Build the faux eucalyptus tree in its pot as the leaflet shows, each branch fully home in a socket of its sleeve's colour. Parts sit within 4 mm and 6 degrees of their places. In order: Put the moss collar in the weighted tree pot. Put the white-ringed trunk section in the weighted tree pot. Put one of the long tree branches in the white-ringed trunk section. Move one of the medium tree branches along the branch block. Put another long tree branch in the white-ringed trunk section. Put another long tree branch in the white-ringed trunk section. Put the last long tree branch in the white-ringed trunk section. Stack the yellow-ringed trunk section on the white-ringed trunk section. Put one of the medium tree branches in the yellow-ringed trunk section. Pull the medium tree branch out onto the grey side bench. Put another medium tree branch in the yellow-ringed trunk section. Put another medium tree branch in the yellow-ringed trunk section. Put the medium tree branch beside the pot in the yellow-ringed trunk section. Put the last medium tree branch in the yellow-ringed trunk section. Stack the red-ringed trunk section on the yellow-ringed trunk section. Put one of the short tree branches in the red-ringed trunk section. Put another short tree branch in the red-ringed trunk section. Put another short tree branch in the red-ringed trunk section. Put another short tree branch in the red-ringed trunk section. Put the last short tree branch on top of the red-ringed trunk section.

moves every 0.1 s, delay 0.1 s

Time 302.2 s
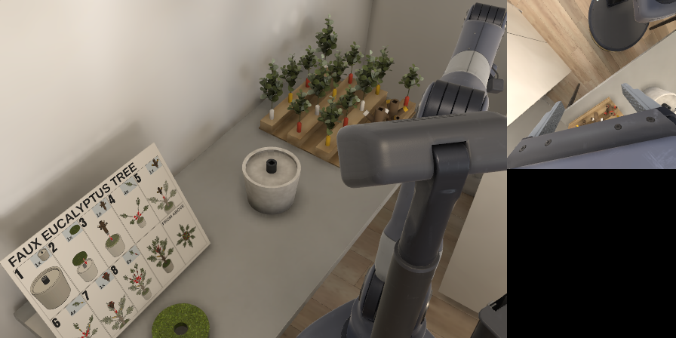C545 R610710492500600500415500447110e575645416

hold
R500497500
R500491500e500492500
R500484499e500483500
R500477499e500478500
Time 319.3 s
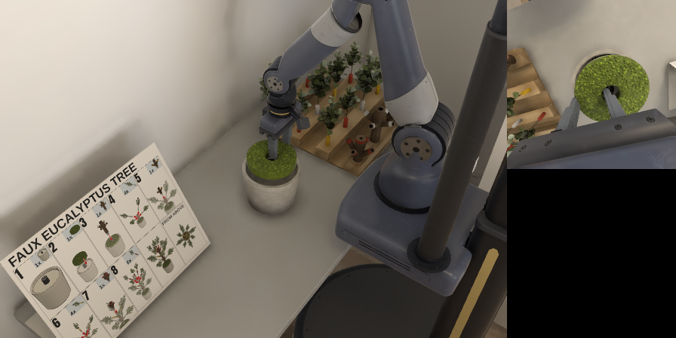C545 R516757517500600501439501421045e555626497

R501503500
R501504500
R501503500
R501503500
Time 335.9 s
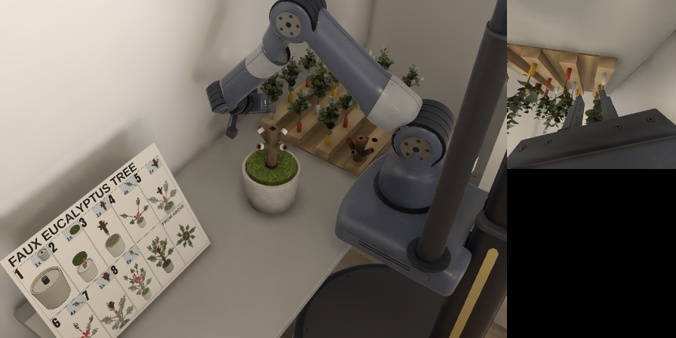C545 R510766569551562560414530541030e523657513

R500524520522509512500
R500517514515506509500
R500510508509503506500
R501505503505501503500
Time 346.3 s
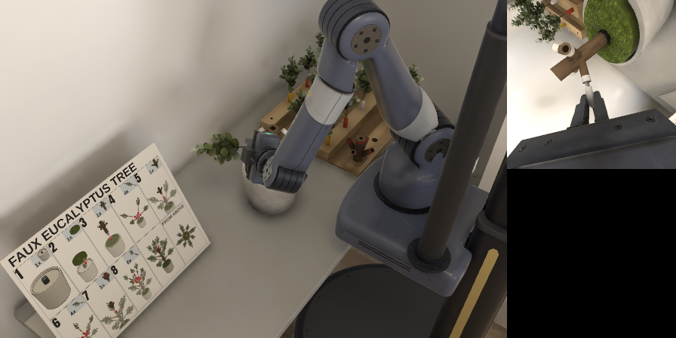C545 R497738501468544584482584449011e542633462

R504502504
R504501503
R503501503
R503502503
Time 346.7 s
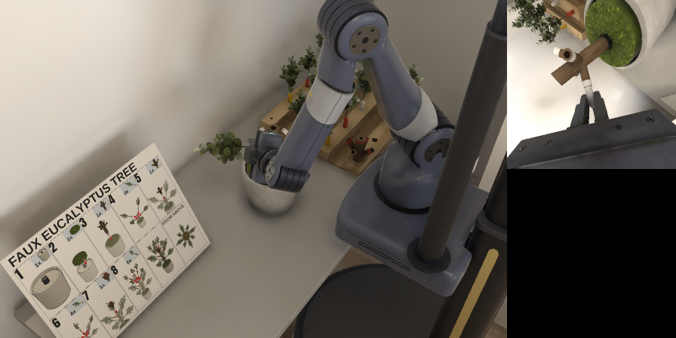C545 R498738503468544584482584450011e542633462

R501500500
hold
R500500501
hold
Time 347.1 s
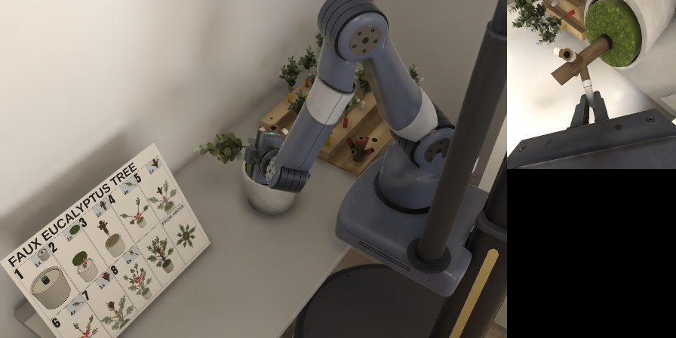C545 R498738502468544584482584450011e542633462

hold
hold
R501500501500500500519
hold
hold
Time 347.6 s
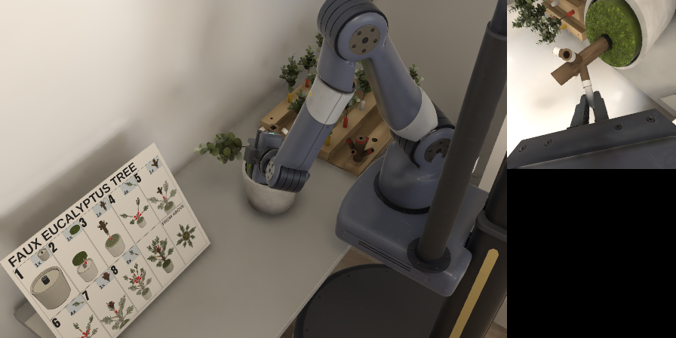C545 R498738503468544584482584450012e542633462

hold
hold
hold
R501499499
R503496494
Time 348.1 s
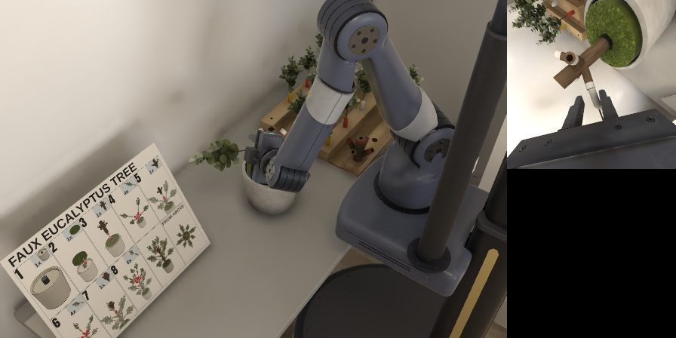C545 R498739503468544584482584450030e542633462

R509493489499501500540
R524492488497504499540
R538493493495508498540
R552499506492514497540
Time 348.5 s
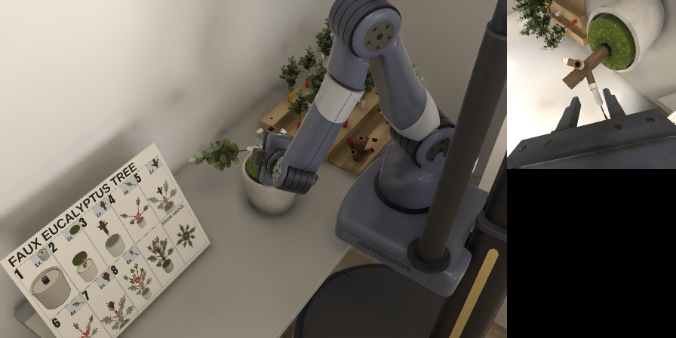C545 R507736498474547584480583447054e549629461

R560506519489521495536
R556512528484527495500
R549514532481531497500
R540515534477534500500
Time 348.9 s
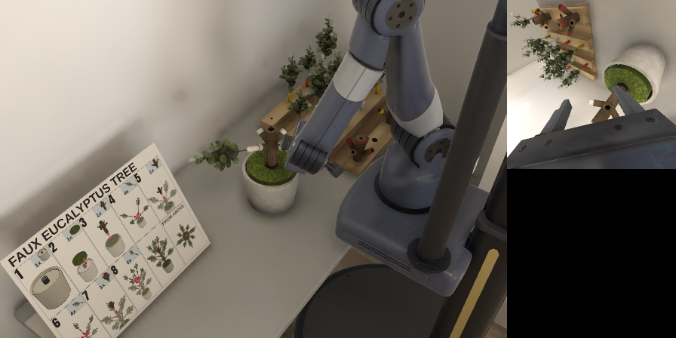C545 R530740508507566575464572441089e558623471

R532515534475536504500
R524511534476536511500
R518506535479535516500
R515500540484534521500
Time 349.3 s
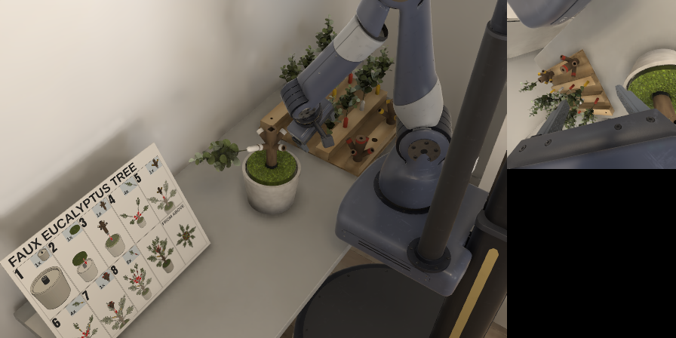C545 R542745523526590537425542449090e568620487

R514494545489532523500
R516489548495529523500
R517487546500524520500
R515488536502518514500
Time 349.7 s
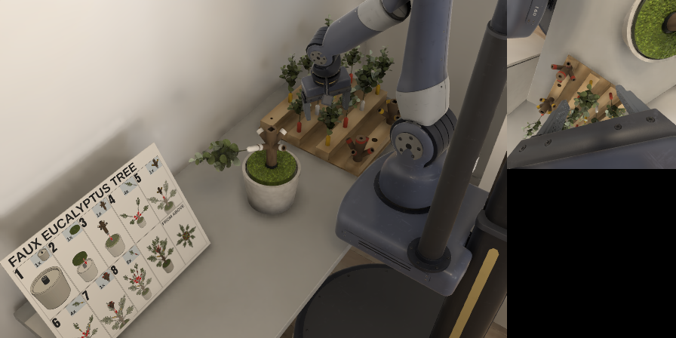C545 R548741543505598520402508485090e580618491

R512491525503512509500
R507495514502506505500
R503498506
R501500502501501500500
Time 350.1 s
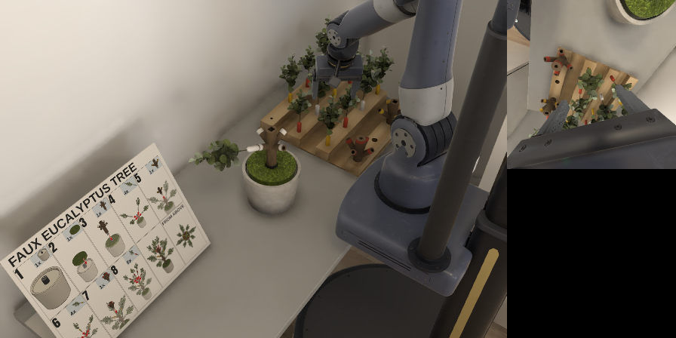C545 R552739550499598522400499497090e583618490

hold
hold
hold
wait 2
R500500499
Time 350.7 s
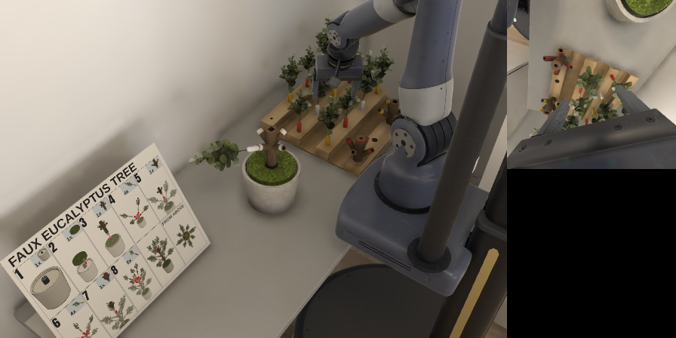C545 R552739550499597523400500497090e583618490

hold
hold
hold
R500507502
R500516504
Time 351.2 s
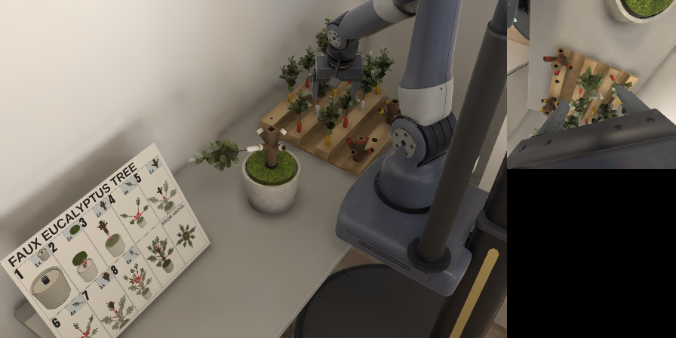C545 R552739550499597523400500497090e582618491

R500527507500499500500
R499535508
R499536508
R500531507
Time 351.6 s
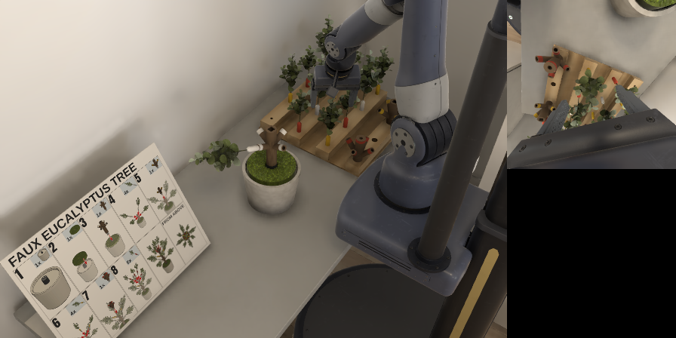C545 R551750552499597522400500496090e576621501

R500520504
R500509502501500500460
R500502501501500500460
R501500500500500500460
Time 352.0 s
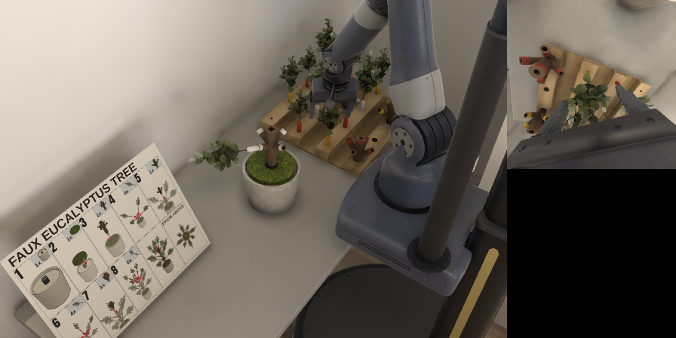C545 R551759554499597523400500496085e570625511

R501500499500500500460
R500500500500500500460
R500500500500500500490
R500499500500500500490
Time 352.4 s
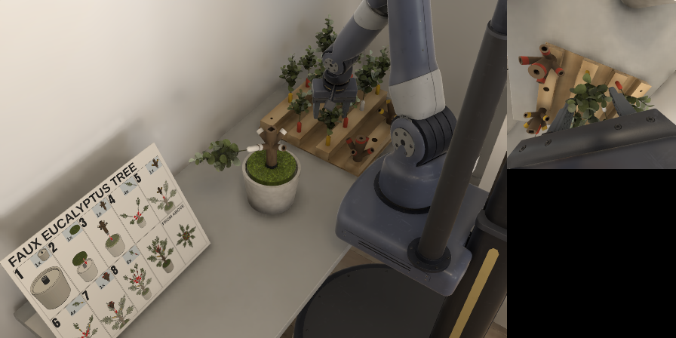C545 R551759554499597523400500496065e570625511

R501496500500500500490
R501491500
R500483500
R497476499
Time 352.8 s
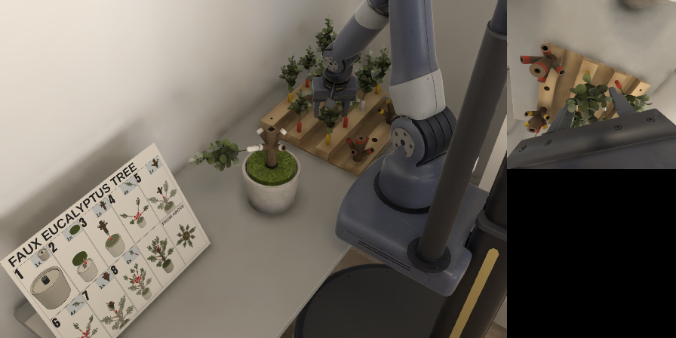C545 R551757554499597523400500496065e573624508

R485474498
R470474496
R457478497
R451481500
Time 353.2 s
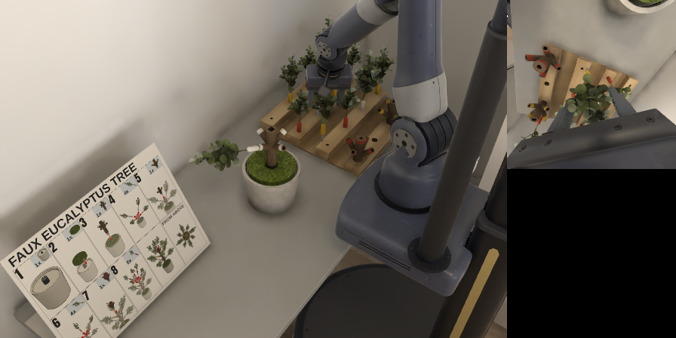C545 R545747554499597523400500496065e574621501

R452488509
R456494519
R463502534
R470509545
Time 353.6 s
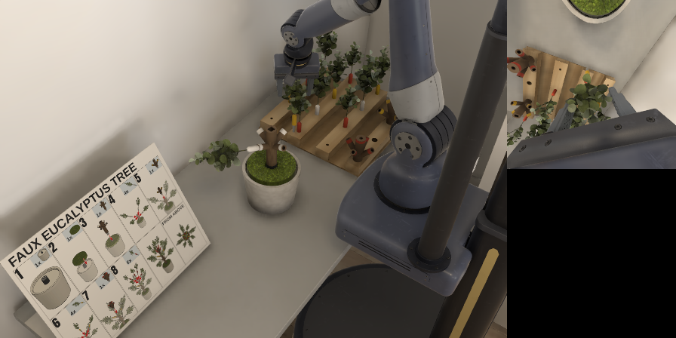C545 R522741559499597523400500496065e563625506

R478514548
R485514544
R490512536
R495509524
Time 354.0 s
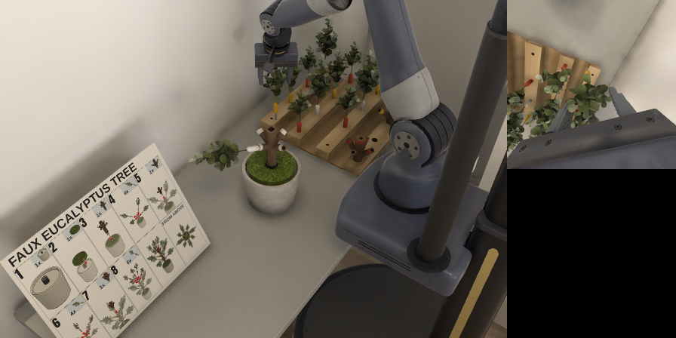C545 R513747579499598522400500496065e555635519

R499505513
R500501505
hold
hold
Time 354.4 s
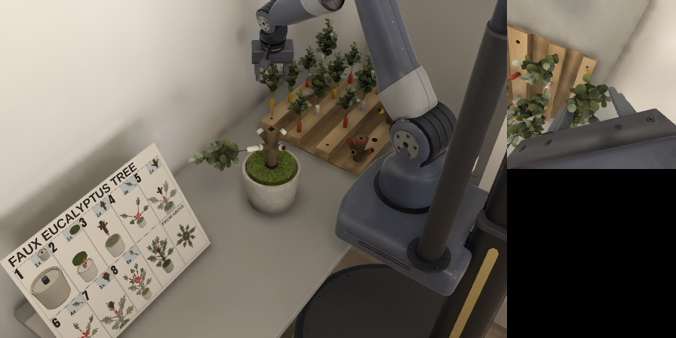C545 R512749584499597523400500496065e554637522

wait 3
R502499500
hold
R501499499
hold
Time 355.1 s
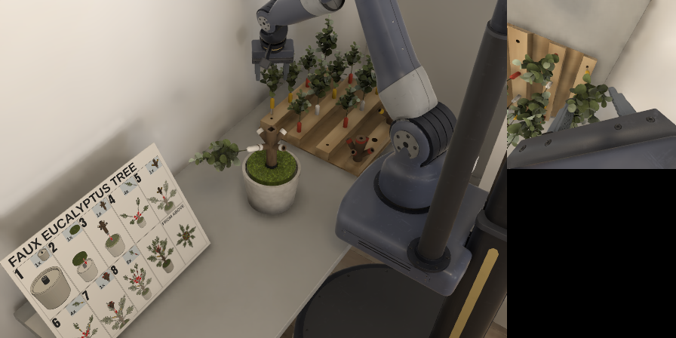C545 R512749584499597523400500496065e554637522

hold
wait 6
R501501500
R500503499501500500500
R500504498
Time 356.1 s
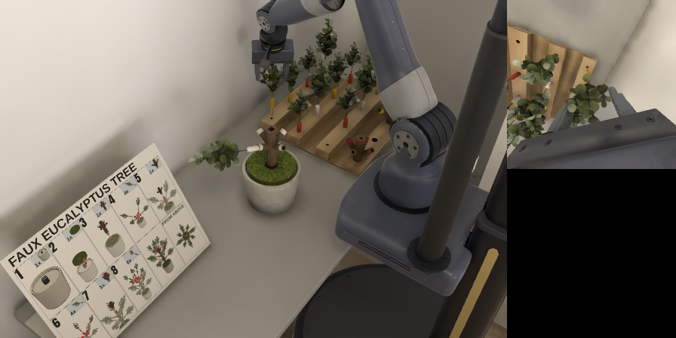C545 R512749584499597523400500496065e554637522

R500503498
R501503499
R501503500
R501503501
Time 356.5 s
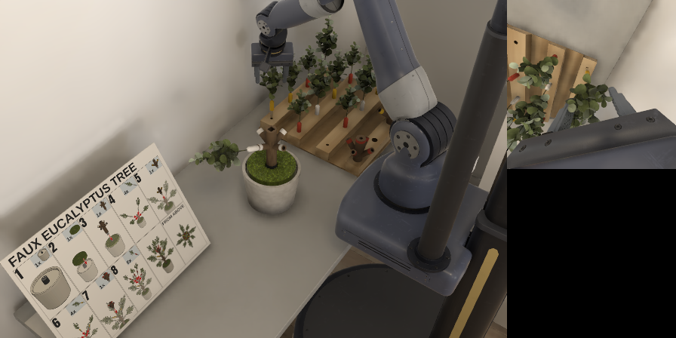C545 R512751583499597524400500496065e553637522

R501503501
R501503500
R501503500
R501504500
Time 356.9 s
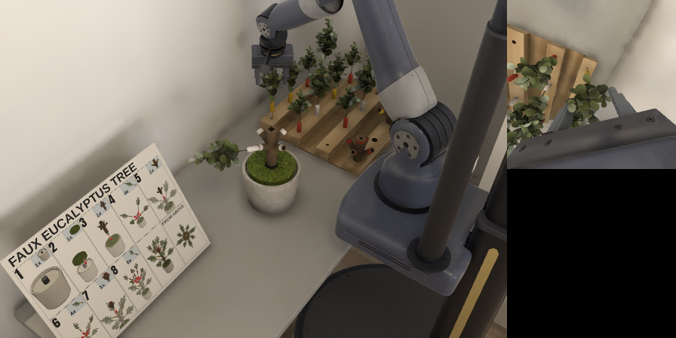C545 R512753584499597524400500496065e553638523

R501505500
R501505500
R500505499
R500505499
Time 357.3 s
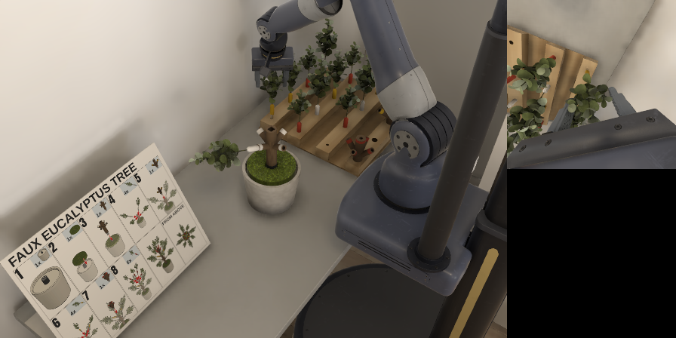C545 R512755584499597524400500496065e552639524

R501505500
R501505500
R501505500
R501504499
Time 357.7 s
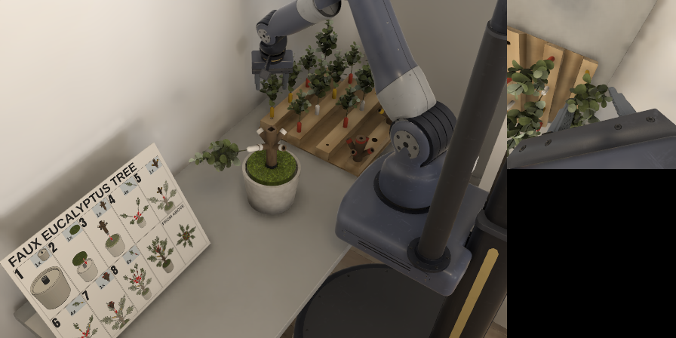C545 R512758584499597524400500496065e551640525

R501503499
R500503500
R500503500
R501499500
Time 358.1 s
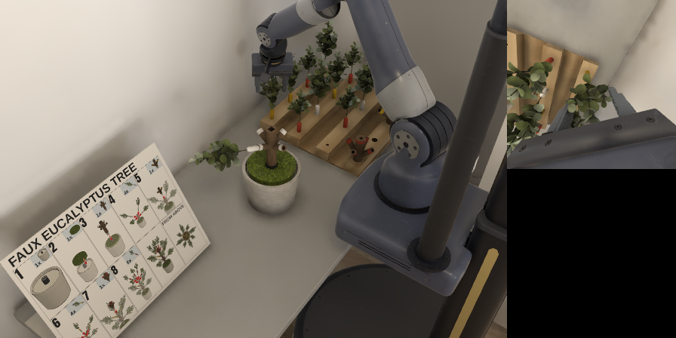C545 R512759584499597524400500496065e550641526

hold
hold
hold
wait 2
R500499499500500500527
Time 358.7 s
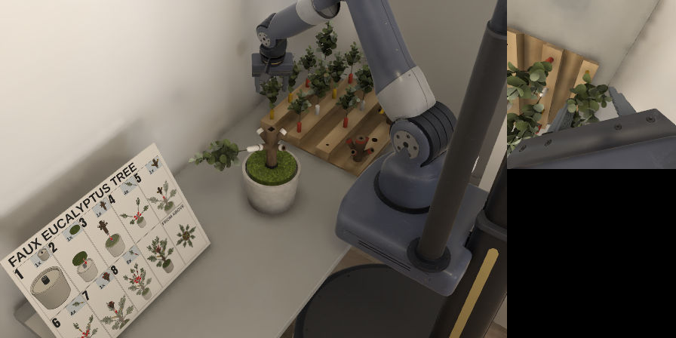C545 R512759584499597524400500496065e551641526

hold
hold
R501500500
hold
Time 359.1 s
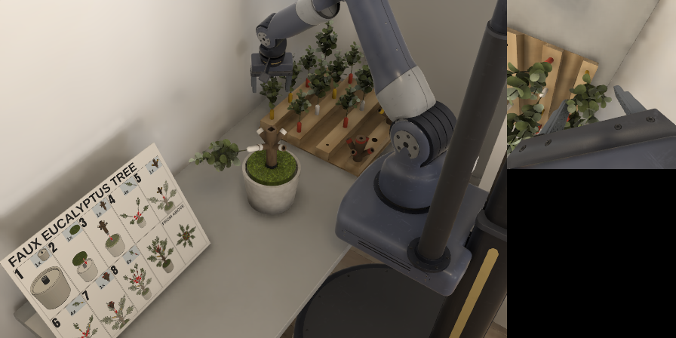C545 R512759584499597524400500496092e550641526

hold
hold
R501495499
R501488497
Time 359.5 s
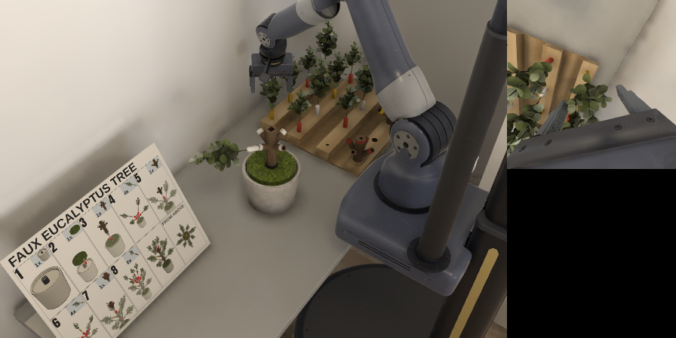C545 R512759584499597524400500496092e550641526

R501475493
R501462490500500500497
R508456492
R518456496499499500500
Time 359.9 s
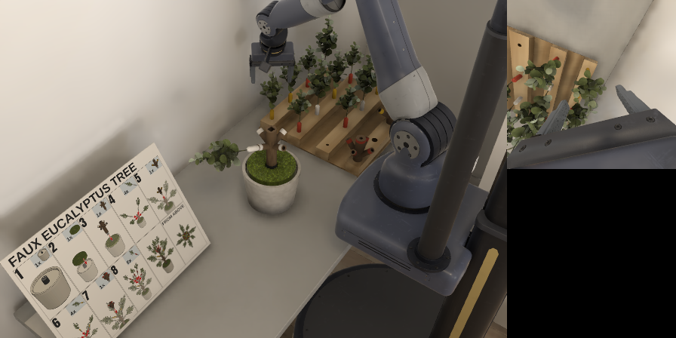C545 R513744580499597524400500496089e556633518

R532459503498497499500
R547463508498496499500
R554474509498496500500
R552486506498496500500
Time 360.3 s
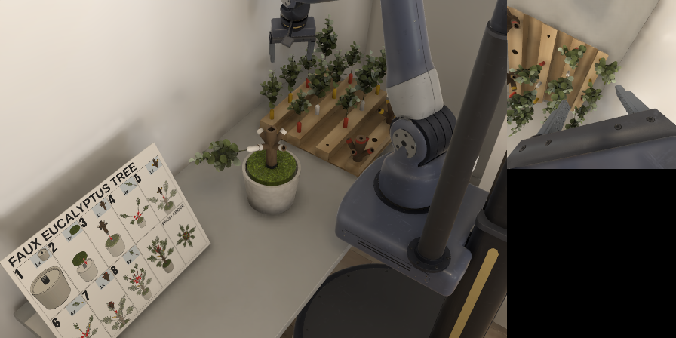C545 R531729583498598521400500491089e570625511

R541498504498496500500
R530506503499497500500
R517507502
R509504500
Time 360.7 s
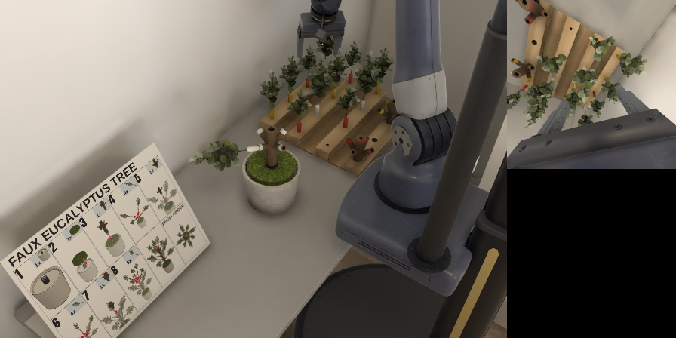C545 R544730584497598519401499487089e575624510

R504501500500500499500
hold
hold
R500501500
R500507501
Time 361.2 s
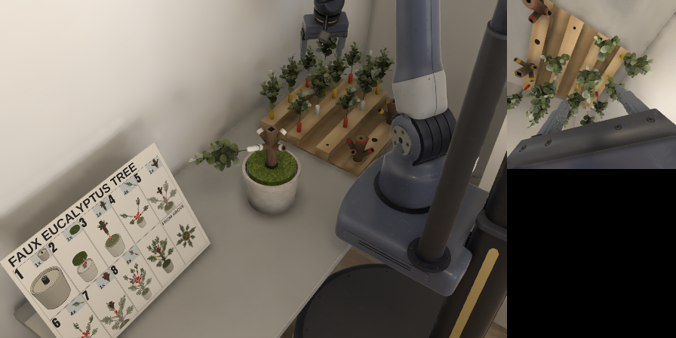C545 R546730584498598519401500487089e576624511

R500516503
R500527505500499500500
R500536507
R500537507
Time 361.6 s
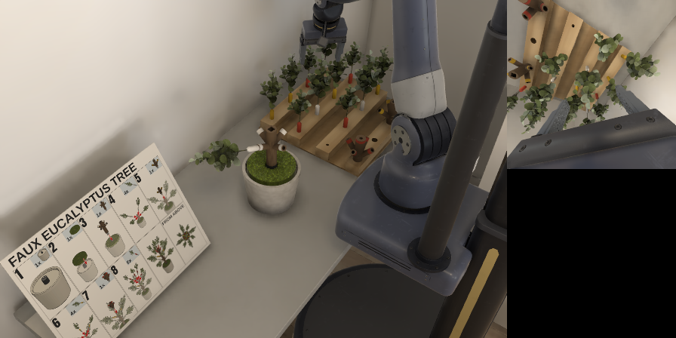C545 R545737585498598519401500486089e574626515

R500532506
R500520504
R500510502500500500460
R500503500500500500460
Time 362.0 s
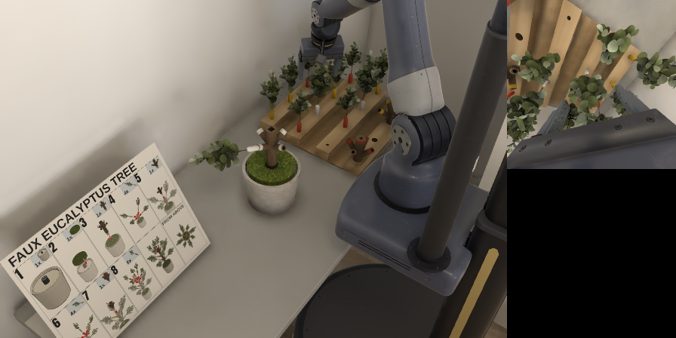C545 R545751588498598519401500486089e570632524

R500500499500500500460
R500499499500500500460
R500499499500500500460
R501499500500500500460
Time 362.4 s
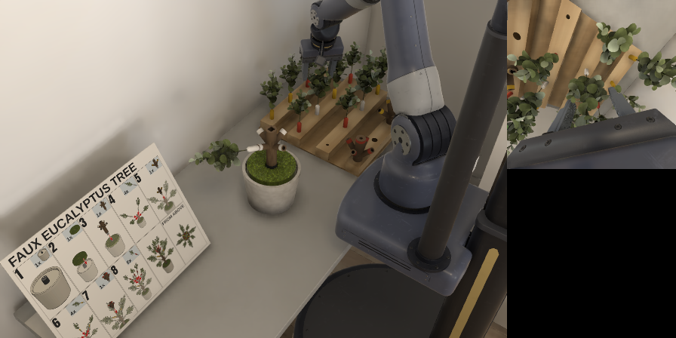C545 R545752588498598519401501486056e570632525

R501499500500500500490
R501500499500500500490
R501499499500500500490
R501495500
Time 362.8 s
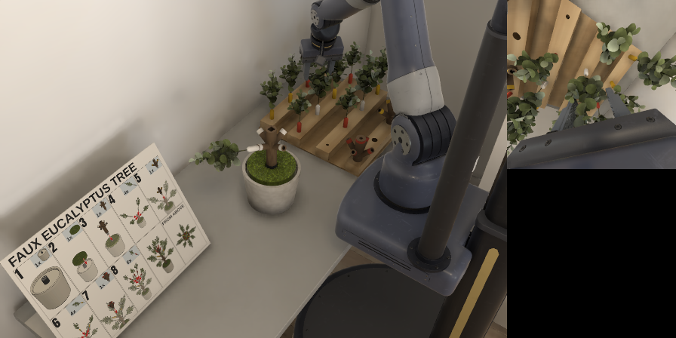C545 R545752588497598519401500486055e570632525

R501491500
R501483500
R501475499
R501463497
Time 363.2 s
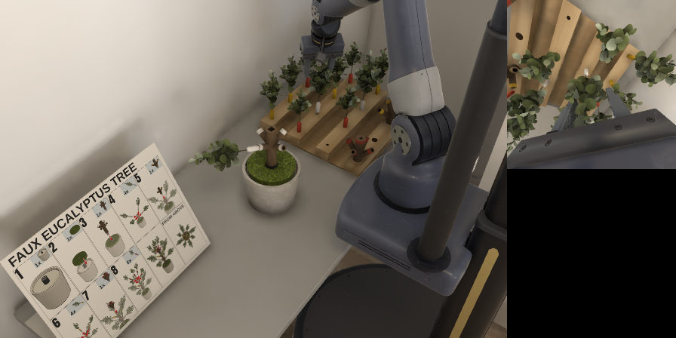C545 R545748588497598519401500486054e571631523

R500453493501498499500
R495446486500491497500
R490444478498483495500
R484448470497475492500
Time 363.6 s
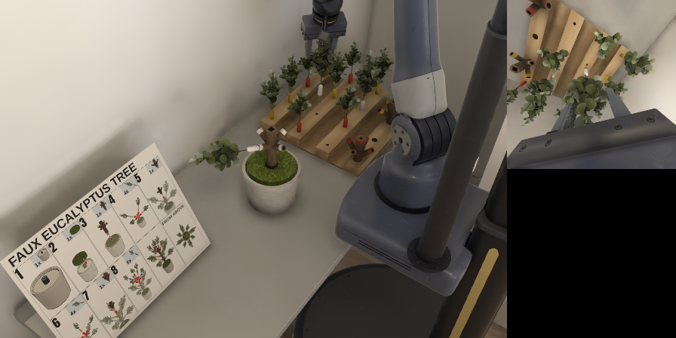C545 R544729585498598519402502480054e575624511

R479455463496467490500
R477467458495464489500
R477478454495464489500
R475490449495463489500
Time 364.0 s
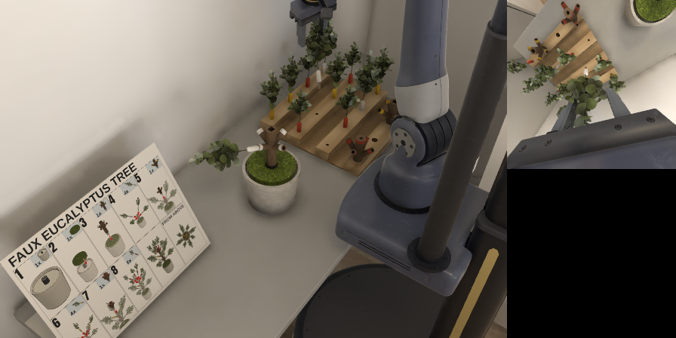C545 R535708568505599515426514435054e578619495

R476501446496462488500
R479509443496460487500
R482513442496460486500
R486514442497459486500
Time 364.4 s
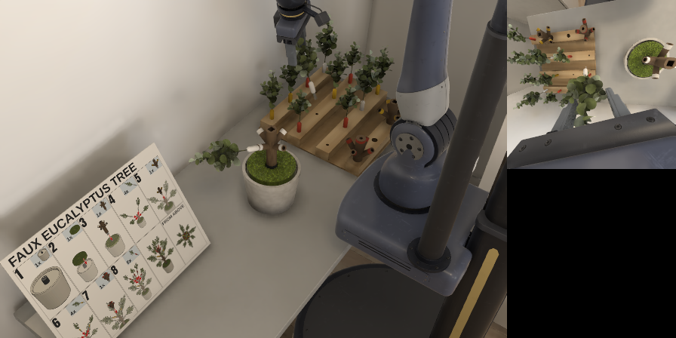C545 R526708547514598515469519407054e578619489

R491513444497459486500
R497511446497460486500
R501511448498460486500
R505510452499460485500
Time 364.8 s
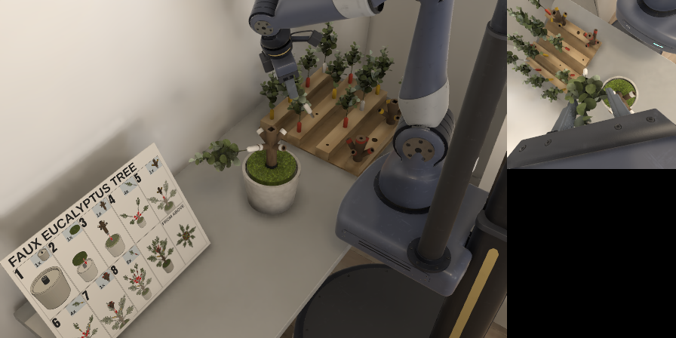C545 R521714520525594525539514409054e577618482

R509509454500460485500
R511508458500460484500
R513507462501460484500
R515506466502461484500
